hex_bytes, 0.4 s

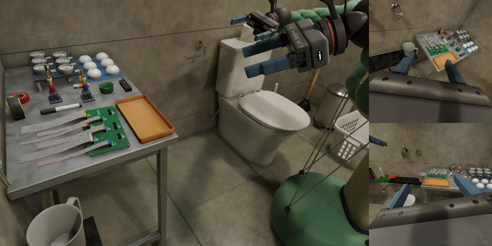R 233 238 912, -79 7 -61, -61 -23 76, 110. L 137 176 452, -89 42 14, 13 -7 99, 76. Camera 508, 3 59 81, 100 -5 0

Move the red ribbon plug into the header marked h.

8018027F97FF8008000007C695DB008A96DC75D666
